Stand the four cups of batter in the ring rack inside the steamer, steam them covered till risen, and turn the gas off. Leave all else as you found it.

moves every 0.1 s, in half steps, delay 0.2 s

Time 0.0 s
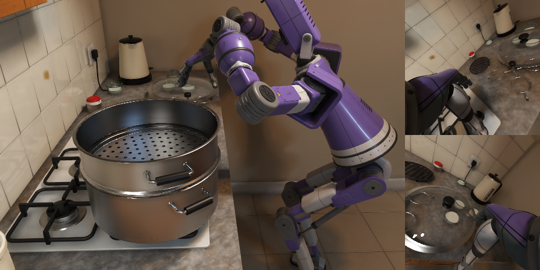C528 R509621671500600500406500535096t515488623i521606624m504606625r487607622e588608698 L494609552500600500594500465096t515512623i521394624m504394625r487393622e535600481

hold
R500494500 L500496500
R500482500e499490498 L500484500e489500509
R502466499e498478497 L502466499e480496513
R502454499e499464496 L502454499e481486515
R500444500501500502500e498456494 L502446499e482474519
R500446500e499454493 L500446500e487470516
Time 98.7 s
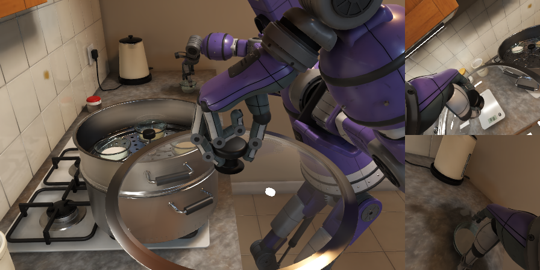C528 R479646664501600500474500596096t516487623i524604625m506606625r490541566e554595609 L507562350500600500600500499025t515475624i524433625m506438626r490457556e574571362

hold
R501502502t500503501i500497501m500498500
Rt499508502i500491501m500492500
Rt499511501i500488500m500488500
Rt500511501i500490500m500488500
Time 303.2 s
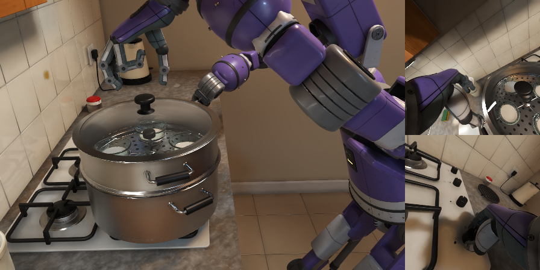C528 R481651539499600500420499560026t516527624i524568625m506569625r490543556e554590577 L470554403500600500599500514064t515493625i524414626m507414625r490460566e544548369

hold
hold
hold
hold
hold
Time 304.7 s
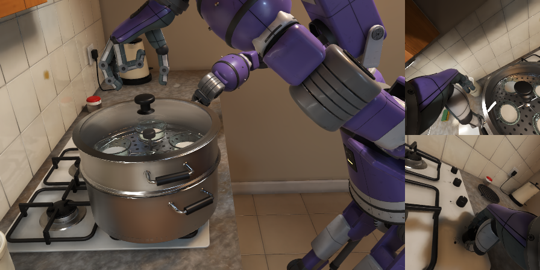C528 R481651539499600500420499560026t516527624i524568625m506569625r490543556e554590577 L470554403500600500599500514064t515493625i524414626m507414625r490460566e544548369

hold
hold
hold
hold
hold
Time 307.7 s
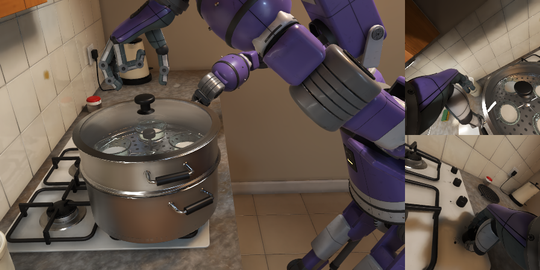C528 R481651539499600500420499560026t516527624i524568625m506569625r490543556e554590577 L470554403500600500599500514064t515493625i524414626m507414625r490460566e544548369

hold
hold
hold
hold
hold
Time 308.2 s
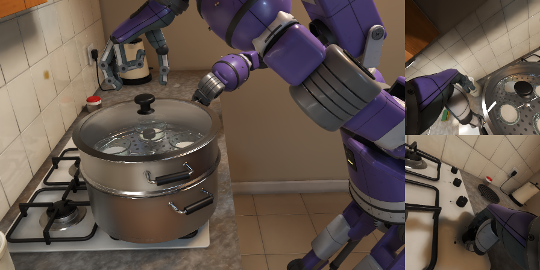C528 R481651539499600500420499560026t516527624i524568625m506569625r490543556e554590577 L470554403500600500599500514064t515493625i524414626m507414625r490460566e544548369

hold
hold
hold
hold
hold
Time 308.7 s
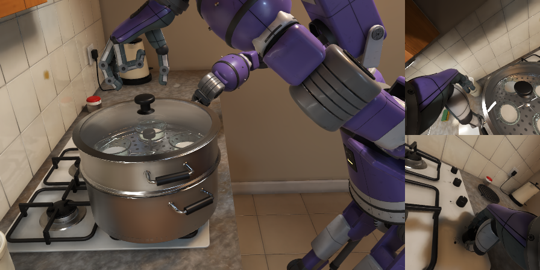C528 R481651539499600500420499560026t516527624i524568625m506569625r490543556e554590577 L470554403500600500599500514064t515493625i524414626m507414625r490460566e544548369

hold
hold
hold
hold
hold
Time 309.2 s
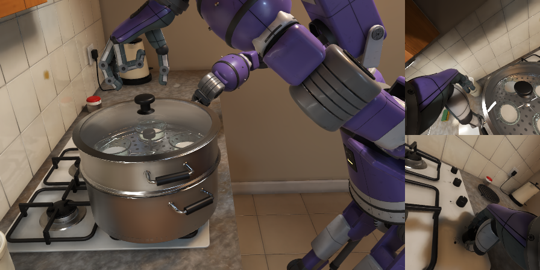C528 R481651539499600500420499560026t516527624i524568625m506569625r490543556e554590577 L470554403500600500599500514064t515493625i524414626m507414625r490460566e544548369

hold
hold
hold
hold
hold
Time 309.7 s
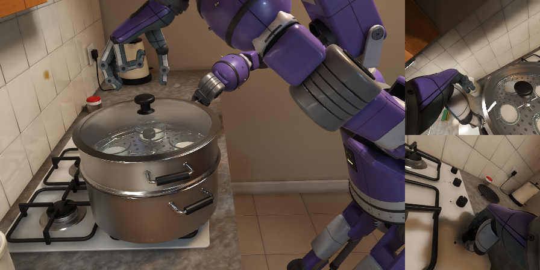C528 R481651539499600500420499560026t516527624i524568625m506569625r490543556e554590577 L470554403500600500599500514064t515493625i524414626m507414625r490460566e544548369

Rt501527490
hold
hold
hold
hold
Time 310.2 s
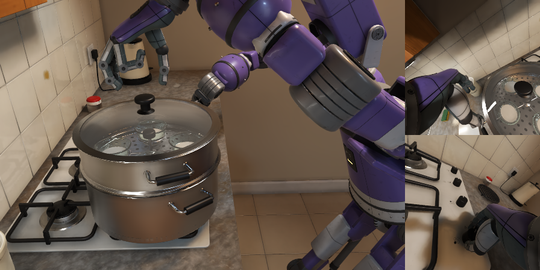C528 R481651539499600500420499560026t515527624i524568625m506569625r490543556e554590577 L470554403500600500599500514064t515493625i524414626m507414625r490460566e544548369

hold
hold
hold
hold
hold
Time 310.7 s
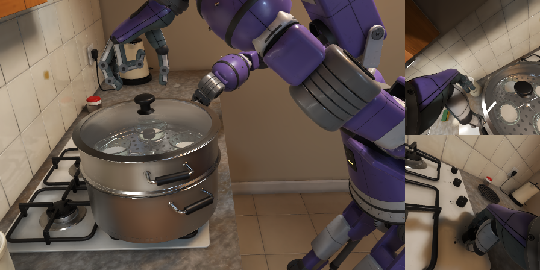C528 R481651539499600500420499560026t515527624i524568625m506569625r490543556e554590577 L470554403500600500599500514064t515493625i524414626m507414625r490460566e544548369

hold
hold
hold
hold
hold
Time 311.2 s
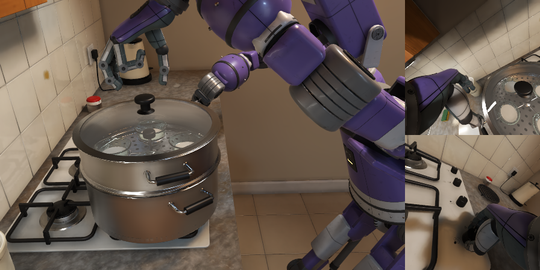C528 R481651539499600500420499560026t515527624i524568625m506569625r490543556e554590577 L470554403500600500599500514064t515493625i524414626m507414625r490460566e544548369

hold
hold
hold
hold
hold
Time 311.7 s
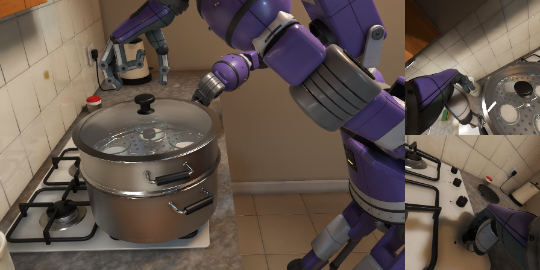C528 R481651539499600500420499560026t515527624i524568625m506569625r490543556e554590577 L470554403500600500599500514064t515493625i524414626m507414625r490460566e544548369

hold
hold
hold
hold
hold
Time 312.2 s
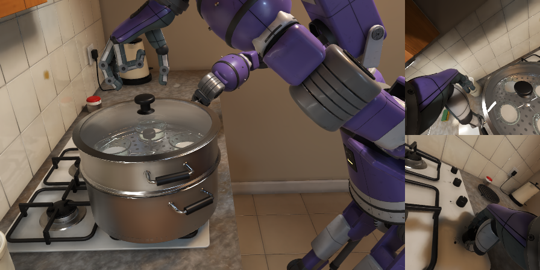C528 R481651539499600500420499560026t515527624i524568625m506569625r490543556e554590577 L470554403500600500599500514064t515493625i524414626m507414625r490460566e544548369

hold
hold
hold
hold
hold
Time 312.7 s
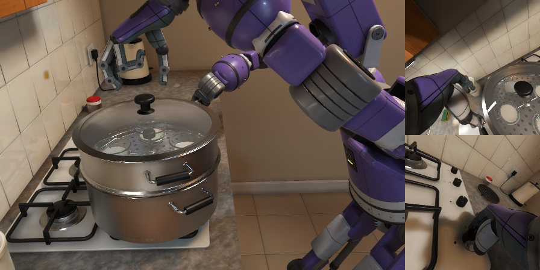C528 R481651539499600500420499560026t515527624i524568625m506569625r490543556e554590577 L470554403500600500599500514064t515493625i524414626m507414625r490460566e544548369

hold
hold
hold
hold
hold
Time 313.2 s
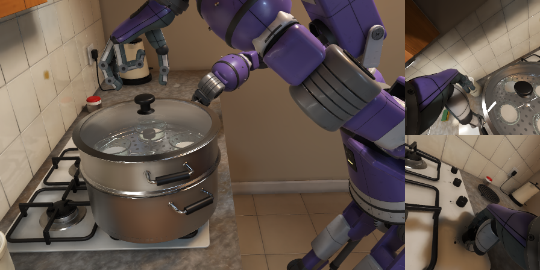C528 R481651539499600500420499560026t515527624i524568625m506569625r490543556e554590577 L470554403500600500599500514064t515493625i524414626m507414625r490460566e544548369

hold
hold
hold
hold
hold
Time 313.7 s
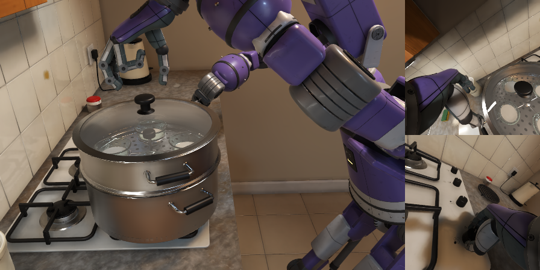C528 R481651539499600500420499560026t515527624i524568625m506569625r490543556e554590577 L470554403500600500599500514064t515493625i524414626m507414625r490460566e544548369

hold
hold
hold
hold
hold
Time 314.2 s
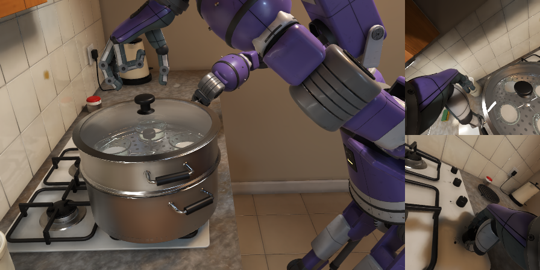C528 R481651539499600500420499560026t515527624i524568625m506569625r490543556e554590577 L470554403500600500599500514064t515493625i524414626m507414625r490460566e544548369

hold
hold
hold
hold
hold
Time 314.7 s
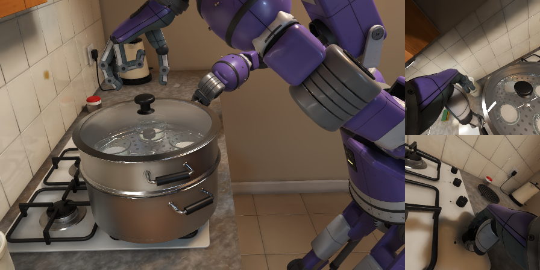C528 R481651539499600500420499560026t515527624i524568625m506569625r490543556e554590577 L470554403500600500599500514064t515493625i524414626m507414625r490460566e544548369

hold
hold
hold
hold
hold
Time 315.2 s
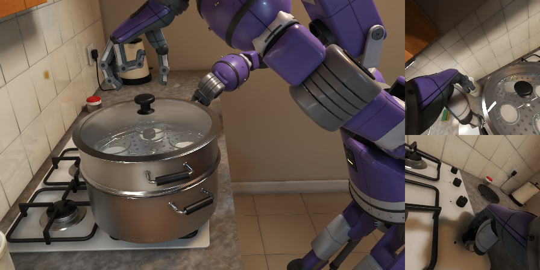C528 R481651539499600500420499560026t515527624i524568625m506569625r490543556e554590577 L470554403500600500599500514064t515493625i524414626m507414625r490460566e544548369

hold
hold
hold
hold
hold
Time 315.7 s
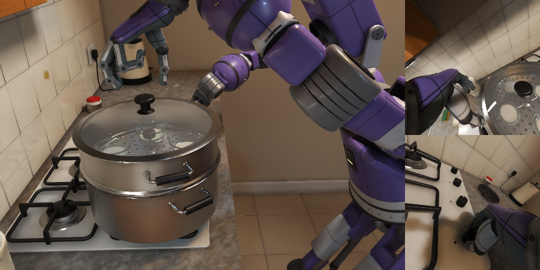C528 R481651539499600500420499560026t515527624i524568625m506569625r490543556e554590577 L470554403500600500599500514064t515493625i524414626m507414625r490460566e544548369

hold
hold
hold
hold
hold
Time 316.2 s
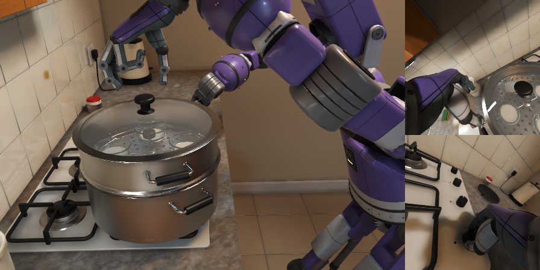C528 R481651539499600500420499560026t515527624i524568625m506569625r490543556e554590577 L470554403500600500599500514064t515493625i524414626m507414625r490460566e544548369

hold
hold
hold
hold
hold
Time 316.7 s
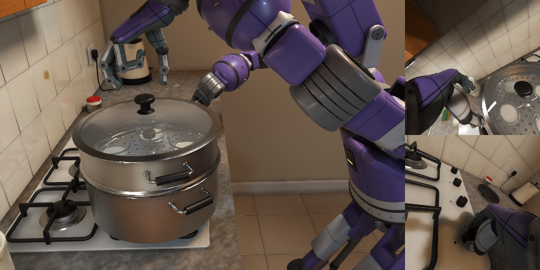C528 R481651539499600500420499560026t515527624i524568625m506569625r490543556e554590577 L470554403500600500599500514064t515493625i524414626m507414625r490460566e544548369

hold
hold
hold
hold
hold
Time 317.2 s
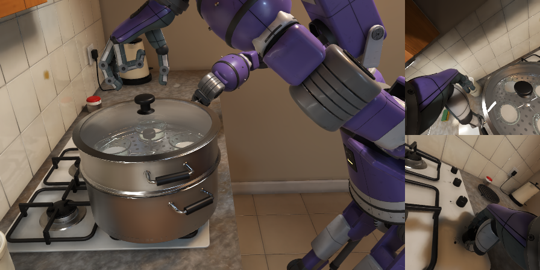C528 R481651539499600500420499560026t515527624i524568625m506569625r490543556e554590577 L470554403500600500599500514064t515493625i524414626m507414625r490460566e544548369

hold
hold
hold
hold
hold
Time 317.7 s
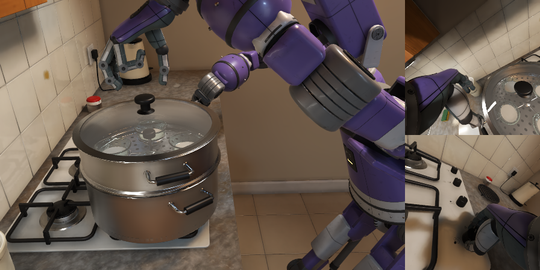C528 R481651539499600500420499560026t515527624i524568625m506569625r490543556e554590577 L470554403500600500599500514064t515493625i524414626m507414625r490460566e544548369

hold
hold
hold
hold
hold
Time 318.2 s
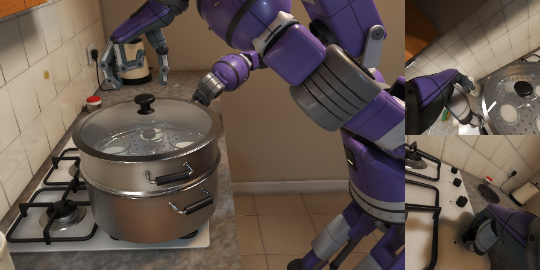C528 R481651539499600500420499560026t515527624i524568625m506569625r490543556e554590577 L470554403500600500599500514064t515493625i524414626m507414625r490460566e544548369

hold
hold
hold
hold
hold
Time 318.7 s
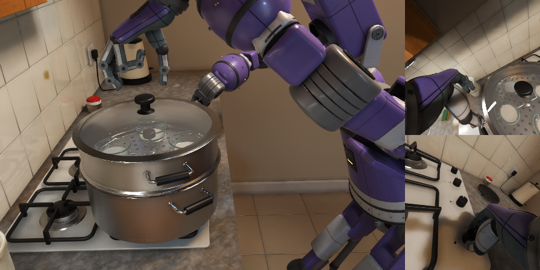C528 R481651539499600500420499560026t515527624i524568625m506569625r490543556e554590577 L470554403500600500599500514064t515493625i524414626m507414625r490460566e544548369

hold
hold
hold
Rt500527490m500489496
hold
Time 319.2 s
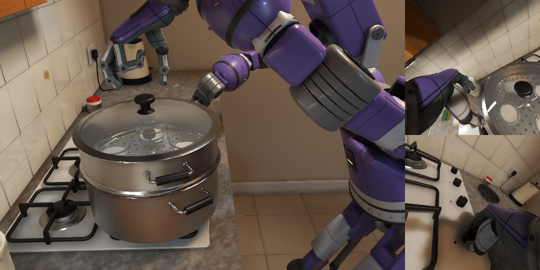C528 R481651539499600500420499560026t515527624i524568625m506569625r490543556e554590577 L470554403500600500599500514064t515493625i524414626m507414625r490460566e544548369

hold
hold
hold
hold
hold
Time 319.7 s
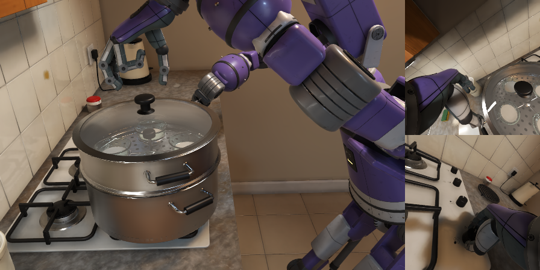C528 R481651539499600500420499560026t515527624i524568625m507569625r490543556e554590577 L470554403500600500599500514064t515493625i524414626m507414625r490460566e544548369

hold
hold
hold
hold
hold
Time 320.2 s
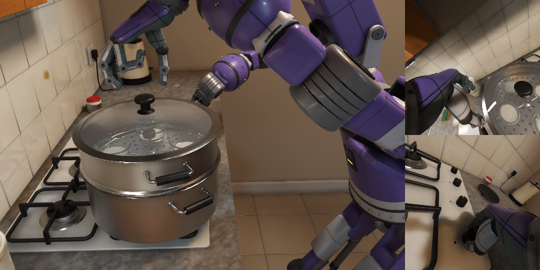C528 R481651539499600500420499560026t515527624i524568625m507569625r490543556e554590577 L470554403500600500599500514064t515493625i524414626m507414625r490460566e544548369

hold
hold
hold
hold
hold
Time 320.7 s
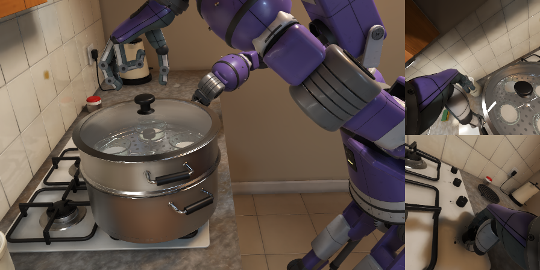C528 R481651539499600500420499560026t515527624i524568625m507569625r490543556e554590577 L470554403500600500599500514064t515493625i524414626m507414625r490460566e544548369

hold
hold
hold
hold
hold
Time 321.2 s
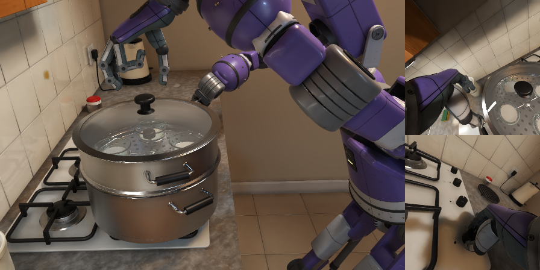C528 R481651539499600500420499560026t515527624i524568625m507569625r490543556e554590577 L470554403500600500599500514064t515493625i524414626m507414625r490460566e544548369

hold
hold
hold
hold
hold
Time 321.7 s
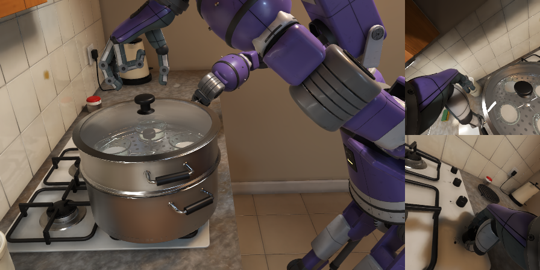C528 R481651539499600500420499560026t515527624i524568625m507569625r490543556e554590577 L470554403500600500599500514064t515493625i524414626m507414625r490460566e544548369

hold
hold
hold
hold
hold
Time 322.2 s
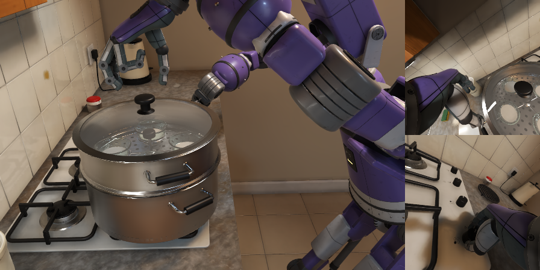C528 R481651539499600500420499560026t515527624i524568625m507569625r490543556e554590577 L470554403500600500599500514064t515493625i524414626m507414625r490460566e544548369

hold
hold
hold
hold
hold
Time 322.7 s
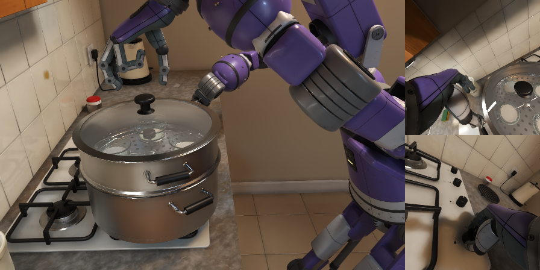C528 R481651539499600500420499560026t515527624i524568625m507569625r490543556e554590577 L470554403500600500599500514064t515493625i524414626m507414625r490460566e544548369

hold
Rt501527490
hold
hold
hold
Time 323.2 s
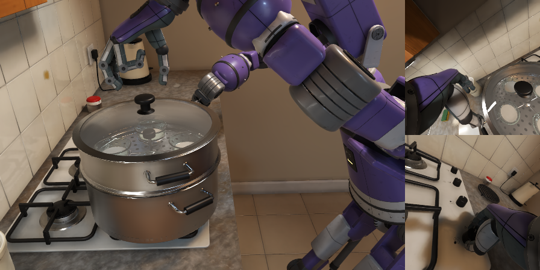C528 R481651539499600500420499560026t515527624i524568625m507569625r490543556e554590577 L470554403500600500599500514064t515493625i524414626m507414625r490460566e544548369

hold
hold
hold
hold
hold
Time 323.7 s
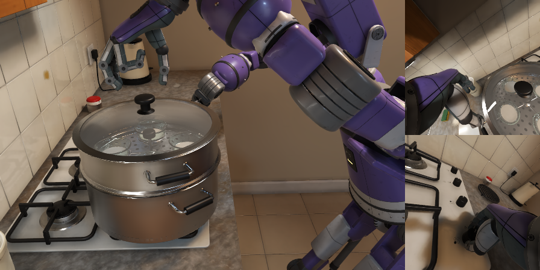C528 R481651539499600500420499560026t515527624i524568625m507569625r490543556e554590577 L470554403500600500599500514064t515493625i524414626m507414625r490460566e544548369

hold
hold
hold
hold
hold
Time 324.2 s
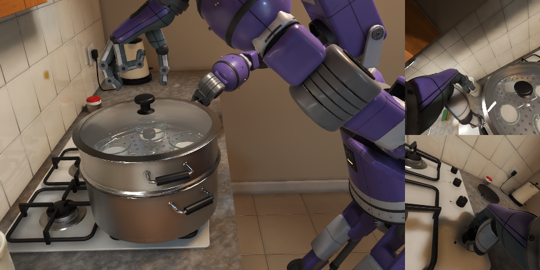C528 R481651539499600500420499560026t515527624i524568625m507569625r490543556e554590577 L470554403500600500599500514064t515493625i524414626m507414625r490460566e544548369

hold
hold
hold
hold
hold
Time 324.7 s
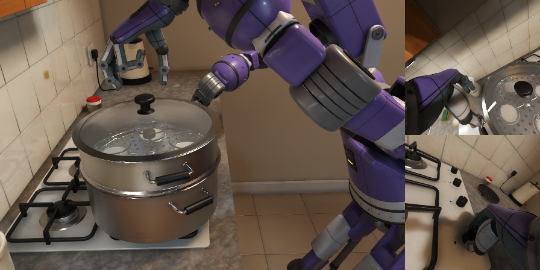C528 R481651539499600500420499560026t515527624i524568625m507569625r490543556e554590577 L470554403500600500599500514064t515493625i524414626m507414625r490460566e544548369

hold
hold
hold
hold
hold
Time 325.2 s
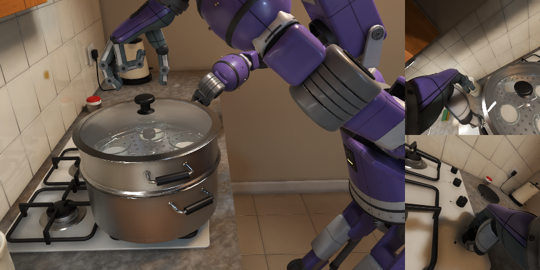C528 R481651539499600500420499560026t515527624i524568625m507569625r490543556e554590577 L470554403500600500599500514064t515493625i524414626m507414625r490460566e544548369

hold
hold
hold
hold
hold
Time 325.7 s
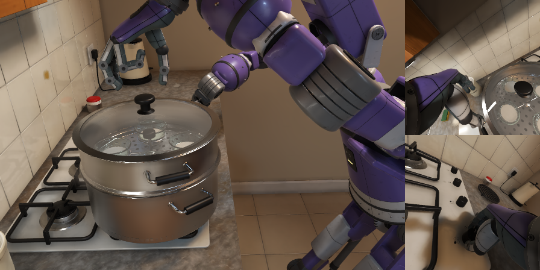C528 R481651539499600500420499560026t515527624i524568625m507569625r490543556e554590577 L470554403500600500599500514064t515493625i524414626m507414625r490460566e544548369

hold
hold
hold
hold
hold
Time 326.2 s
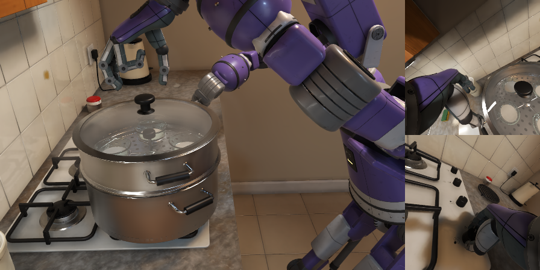C528 R481651539499600500420499560026t515527624i524568625m507569625r490543556e554590577 L470554403500600500599500514064t515493625i524414626m507414625r490460566e544548369

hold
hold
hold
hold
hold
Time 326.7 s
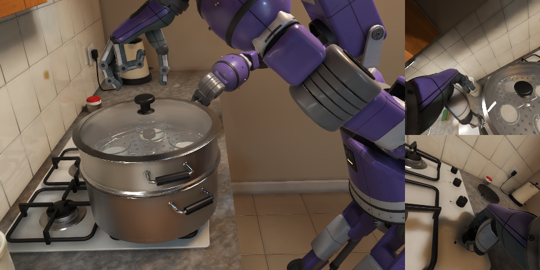C528 R481651539499600500420499560026t515527624i524568625m507569625r490543556e554590577 L470554403500600500599500514064t515493625i524414626m507414625r490460566e544548369

Rt502528490
hold
hold
hold
hold
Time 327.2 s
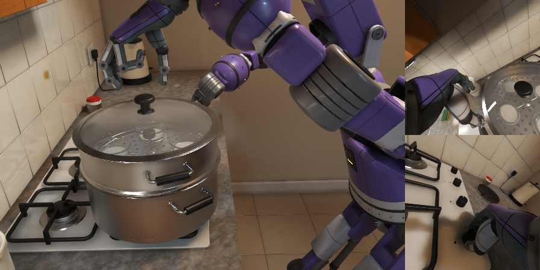C528 R481651539499600500420499560026t516528624i524568625m507569625r490543556e554590577 L470554403500600500599500514064t515493625i524414626m507414625r490460566e544548369

hold
hold
hold
hold
hold
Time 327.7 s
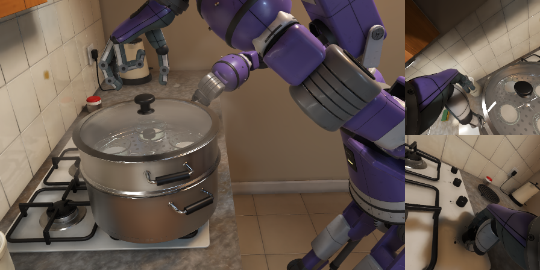C528 R481651539499600500420499560026t516528624i524568625m507569625r490543556e554590577 L470554403500600500599500514064t515493625i524414626m507414625r490460566e544548369

hold
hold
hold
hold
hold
